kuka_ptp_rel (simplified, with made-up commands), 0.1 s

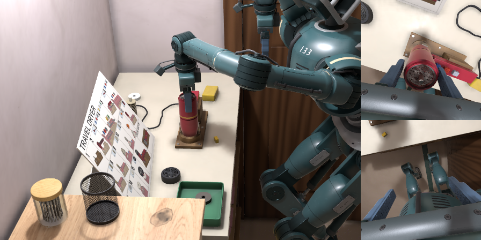R joints 151 24 -99 118 -32 82 94, 229 -38 276, 0 0 -100, -16 -99 0, 110. L joints 114 17 -106 82 -66 85 60, 490 44 148, 0 -1 -100, -2 -100 1, 67. Torso joints 277. Base. Camera 561 1622 1077, -2 -85 -53, -100 7 -7

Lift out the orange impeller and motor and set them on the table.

L: PTP_REL {A1 -0.92, A2 -0.13, A3 1.38, A4 -0.40, A5 -0.97, A6 1.41, A7 -11.96}
